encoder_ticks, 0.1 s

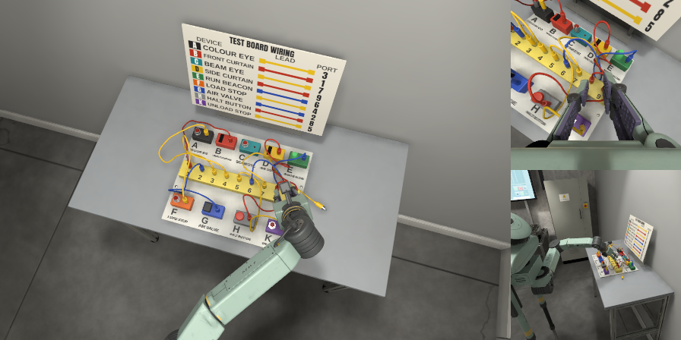R joints -88 106 74 112 105 79 -72, 731 297 1005, 53 36 -76, 66 -74 11, 24. Torso joints 603. Base. Camera 427 237 2020, 31 15 -94, 42 -91 -1
1044,3253,2891,3323,3238,2945,1225,24,603,0,0,2048

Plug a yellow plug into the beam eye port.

1211,3299,2914,3126,3079,3084,1149,24,602,0,0,2048
